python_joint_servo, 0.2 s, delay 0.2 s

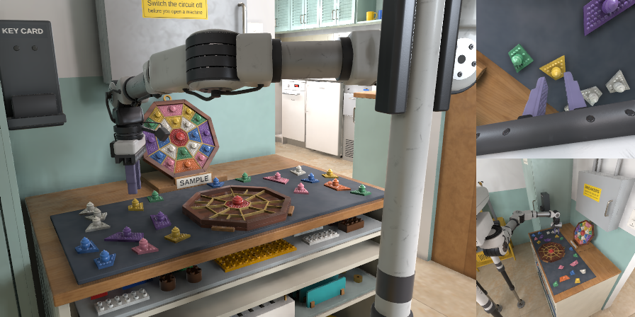R joints -80 92 104 66 82 78 123, 666 478 65, 0 0 -100, -95 30 0, 27. Torso joints 653. Base. Camera -309 513 365, 93 -29 -24, -30 -95 -3
arm.servo_j([-1.402, 1.607, 1.814, 1.147, 1.432, 1.360, 2.149])
arm.gripper.move(0.027)
torso.move(0.653)
base.move(0.000, 0.000, 0.000)

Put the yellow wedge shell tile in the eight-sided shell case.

arm.servo_j([-1.402, 1.599, 1.821, 1.148, 1.441, 1.348, 2.146])
